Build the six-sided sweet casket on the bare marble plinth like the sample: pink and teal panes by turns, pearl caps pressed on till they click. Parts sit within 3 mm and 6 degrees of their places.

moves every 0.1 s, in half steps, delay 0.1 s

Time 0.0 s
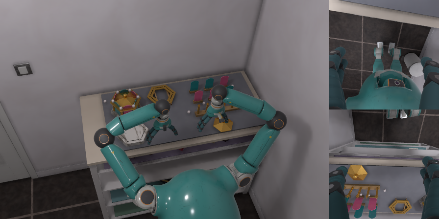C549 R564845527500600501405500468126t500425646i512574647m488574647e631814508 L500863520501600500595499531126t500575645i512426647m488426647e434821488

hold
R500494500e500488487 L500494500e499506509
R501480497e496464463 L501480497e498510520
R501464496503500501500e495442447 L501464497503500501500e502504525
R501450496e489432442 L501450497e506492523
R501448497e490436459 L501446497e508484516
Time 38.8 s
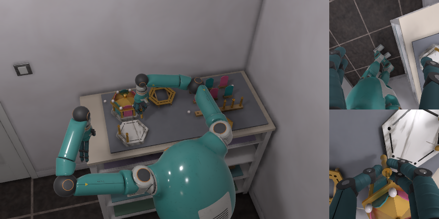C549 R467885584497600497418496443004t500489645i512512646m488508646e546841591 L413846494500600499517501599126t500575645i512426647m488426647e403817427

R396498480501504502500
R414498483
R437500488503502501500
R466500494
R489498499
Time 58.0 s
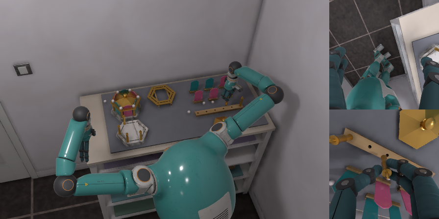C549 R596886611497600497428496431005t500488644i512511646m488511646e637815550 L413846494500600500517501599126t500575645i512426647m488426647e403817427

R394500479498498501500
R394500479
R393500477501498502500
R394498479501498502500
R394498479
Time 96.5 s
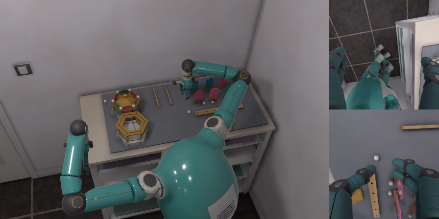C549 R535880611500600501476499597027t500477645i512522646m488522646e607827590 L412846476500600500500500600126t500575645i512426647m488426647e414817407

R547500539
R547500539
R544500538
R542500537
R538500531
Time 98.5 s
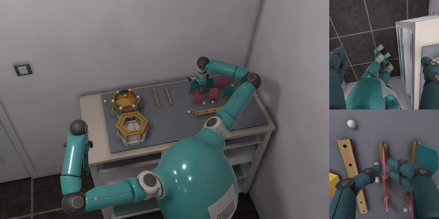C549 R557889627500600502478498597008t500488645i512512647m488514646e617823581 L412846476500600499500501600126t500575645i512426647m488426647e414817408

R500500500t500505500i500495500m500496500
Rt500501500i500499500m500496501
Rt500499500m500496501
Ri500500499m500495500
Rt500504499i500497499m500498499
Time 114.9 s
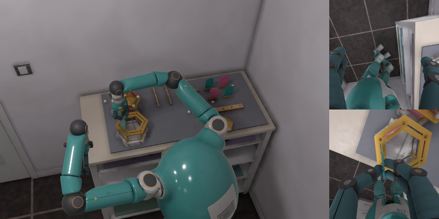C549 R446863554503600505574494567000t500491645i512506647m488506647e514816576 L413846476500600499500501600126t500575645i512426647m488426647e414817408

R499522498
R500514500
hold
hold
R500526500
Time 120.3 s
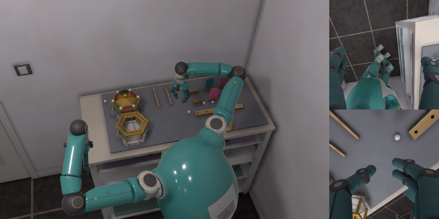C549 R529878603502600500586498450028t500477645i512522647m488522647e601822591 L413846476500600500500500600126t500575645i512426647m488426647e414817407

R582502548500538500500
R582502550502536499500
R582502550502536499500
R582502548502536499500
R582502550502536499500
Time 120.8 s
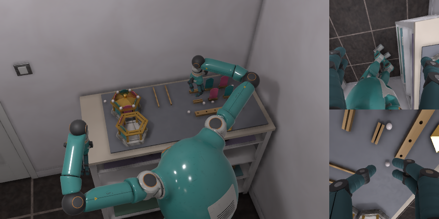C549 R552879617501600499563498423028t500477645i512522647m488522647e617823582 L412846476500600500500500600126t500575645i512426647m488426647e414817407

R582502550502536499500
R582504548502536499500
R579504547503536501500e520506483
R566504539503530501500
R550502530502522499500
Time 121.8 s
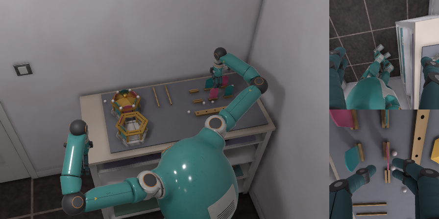C549 R581880635500600500523500403028t500477645i512522647m488522647e625824574 L412846476500600499500501600126t500575645i512426647m488426647e414817407

R499526490496500499500t500505500i500494500m500494500
R499534492i500494500m500494500
R500534494t500505500i500494499m500494499
R501526496498500501500t500505500i500494499m500494499
R501518497i500495500m500495500
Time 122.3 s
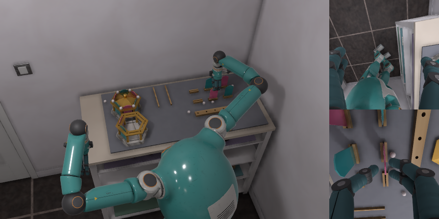C549 R581886633501600498523498403016t500482645i512515647m488516647e625824574 L412846476500600499500501600126t500575645i512426647m488426647e414817407

R500510500t500505500i500495500m500495500
Rt500505500i500496500m500496500
Ri500495500m500495500
Rt500505500i500495500m500495500
Rt500502500i500495500m500495500
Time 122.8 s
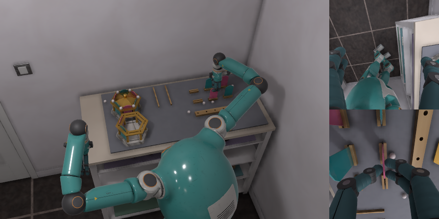C549 R581889633500600497523497403002t500490645i512509647m488509647e625824574 L412846476500600499500501600126t500575645i512426647m488426647e414817407

Rt500504498i500497498m500497498
Rt500509495i500494496m500494496
Rt500513493i500492495m500492495
R500498500
R500478500
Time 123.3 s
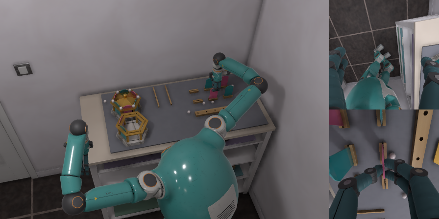C549 R581889633500600497523497403000t500491645i512507646m488507646e625824574 L412846476500600499500501600126t500575645i512426647m488426647e414817407

R498458501
R487460494t500511495
R473472482
R450478464
R430480450
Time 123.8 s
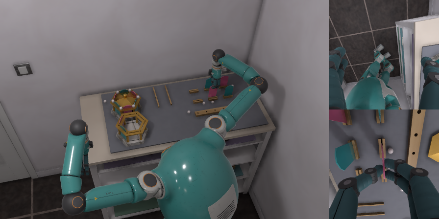C549 R578881631500600497523497403000t500492645i512507646m488507646e625824574 L413846476500600499500501600126t500575645i512426647m488426647e414817407

R417482442
R412482439497500499500
R411482437
R411482437
R413480436
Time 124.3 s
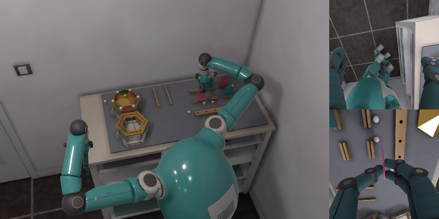C549 R556876615501600497523497403000t500492645i512507646m488507646e620823579 L412846476500600499500501600126t500575645i512426647m488426647e414817407

R411480437498500501500
R411482437
R411482437e436486536
R411480437498500501500
R414480438
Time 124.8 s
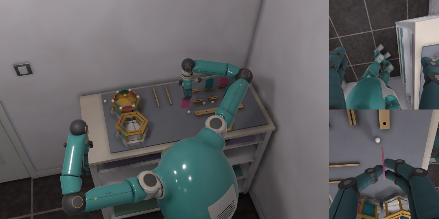C549 R532871598501600497523497403000t500492645i512507646m488507646e605821589 L413846476500600499500501600126t500575645i512426647m488426647e414817407

R414482438
R411482437498500501500
R411480437e402478516
R414480438498502501500e405474507
R411480437e399476500
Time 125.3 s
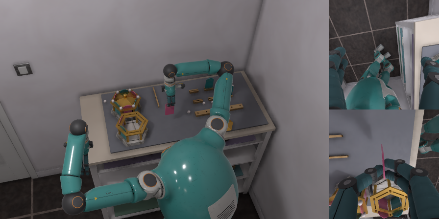C549 R508865580502600496523496403000t500492645i512507646m488507646e580816596 L412846476500600499500501600126t500575645i512426647m488426647e414817408

R411482437498500501500e399482496
R412482439e403478487
R414486438
R411488437
R411492437498500501500
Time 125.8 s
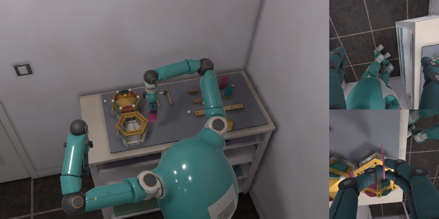C549 R484860563502600496523495403000t500492645i512507646m488507646e552810593 L412846476500600499500501600126t500575645i512426647m488426647e414817407

R417496442
R428500448
R447508463
R467512477
R487508492
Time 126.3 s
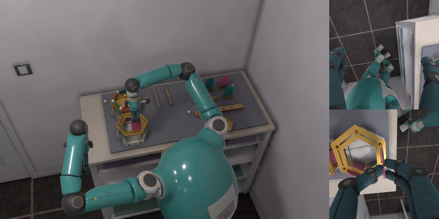C549 R463860548502600495523494403000t500492645i512507646m488507646e529809584 L412846476500600499500501600126t500575645i512426647m488426647e414817407

R497502499
R500500500
hold
R501502502
R499506509499502503500
R497510516499502504500
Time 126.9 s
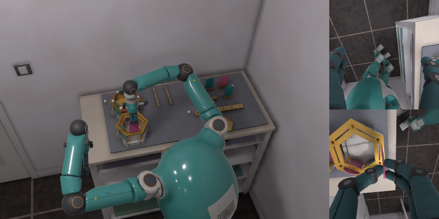C549 R461861547501600495523495403000t500492645i512507646m488507646e527809583 L412846476500600499500501600126t500575645i512426647m488426647e414817407

R498512511
R501514504
R500518500
R500520500
R499514498
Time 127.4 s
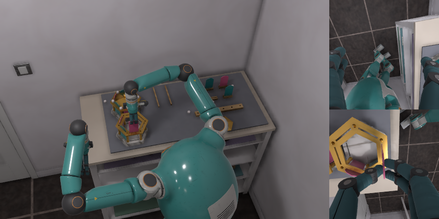C549 R461865549499600495522495403000t500492645i512507646m488507646e529811585 L412846476500600499500501600126t500575645i512426647m488426647e414817407

hold
hold
hold
R500524500
R500548500
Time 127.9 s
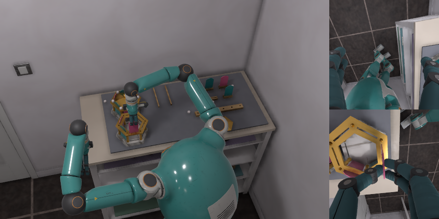C549 R461867549499600495522495403000t500492645i512507646m488507646e528812585 L412846476500600500500501600126t500575645i512426647m488426647e414817407

R500560500
R500558500
R500548500
R500536500
R500526500e498504501
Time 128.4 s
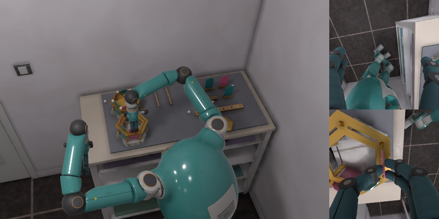C549 R461881549499600495522495403000t500492645i512507646m488507646e527819588 L412846476500600499500501600126t500575645i512426647m488426647e414817407

R500518500
R500508500
hold
hold
R498502501t500508496i500493497m500494497
Rt500503499i500498499m500498499
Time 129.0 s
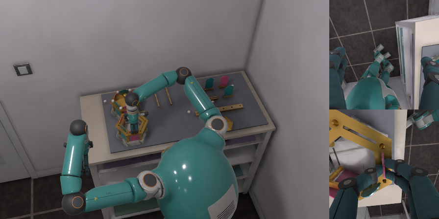C549 R461885549499600495522495403000t500492645i512507646m488507646e527820588 L412846476500600499500501600126t500575645i512426647m488426647e414817407

Rt500499500i500501500m500501500
Rt500498500i500502500m500502500
Rt500497500i500503500m500503500
Rt500496500i500504500m500504500
Rt500493500i500508500m500508500
Rt500494500i500507500
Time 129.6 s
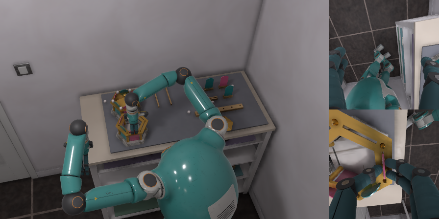C549 R461885549499600495522495403005t500488645i512510646m488510646e526820588 L412846476500600499500501600126t500575645i512426647m488426647e414817407

Rt500495500i500506500m500506500
hold
R501496502t500495501i500506501m500505501
R503474501
R506456504
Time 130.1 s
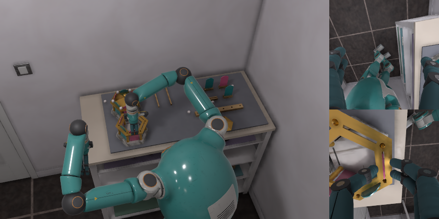C549 R461885549499600495522495403021t500480645i512518646m488518646e527820588 L412846476500600499500501600126t500575645i512426647m488426647e414817407

R518460517t500498500m500502500
R534476531
R555488551
R573496566502500499500
R581500572
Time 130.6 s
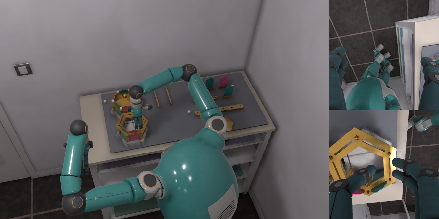C549 R468876556499600495522495403028t500477646i512522647m488522647e536816591 L412846476500600500500500600126t500575645i512426647m488426647e414817407

R582502574
R580502574
R580502574502500499500e597506513
R580502574e594504504
R580502574e592506498
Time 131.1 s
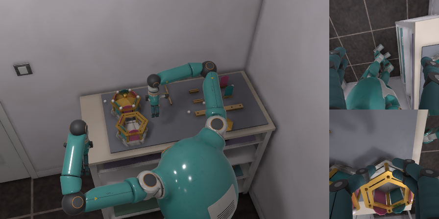C549 R490877576499600496522496403028t500477646i512522647m488522647e563818598 L412846476500600500500500600126t500575645i512426647m488426647e414817407

R582504574501500497500e589508493
R582502574e585508488
R580502574502500499500
R580502574
R580504574502500499500
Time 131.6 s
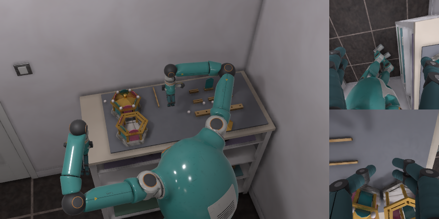C549 R512877597499600496522497402028t500477646i512522647m488522647e588821596 L412846476500600500500500600126t500575645i512426647m488426647e414817407

R581502576504500499500
R580502574
R582502574502500499500
R581502576
R581502576504498499500
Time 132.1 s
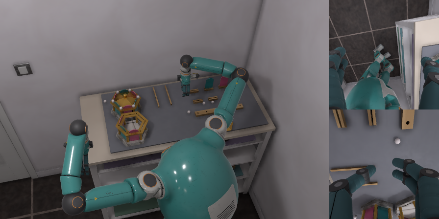C549 R535878617500600497522498402028t500477646i512522647m488522647e604823590 L412846476500600500500500600126t500575645i512426647m488426647e414817407

R580502574
R582502574
R582502574502500499500
R581502576
R580502574504500499500
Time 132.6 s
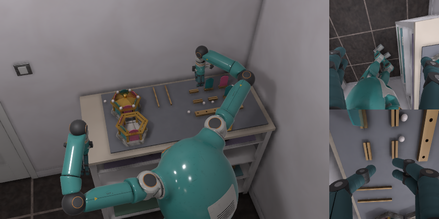C549 R557879638500600499523499403028t500477646i512522647m488522647e611824587 L412846476500600500500500600126t500575645i512426647m488426647e414817407

R576504569
R564504559
R546504543e486500509
R525502523e492496503
hold
